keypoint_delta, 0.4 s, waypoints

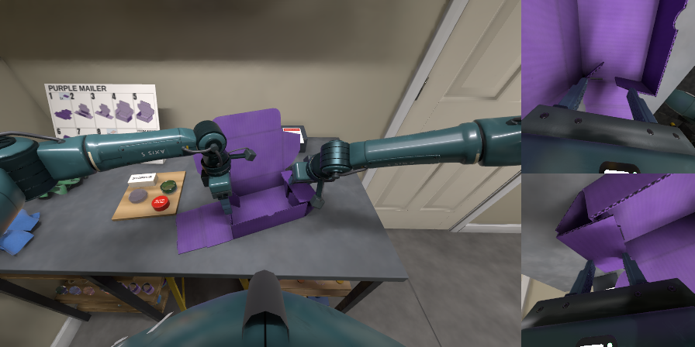R 124 432 430, -16 84 52, -98 -10 -15, 50. L -96 438 364, 6 100 3, 17 2 -99, 72. Base. Head 1 43. Camera 519, 0 68 73, 100 0 0

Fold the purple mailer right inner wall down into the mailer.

R499504500505501499496501497 L493497497507500513492501489 E500499
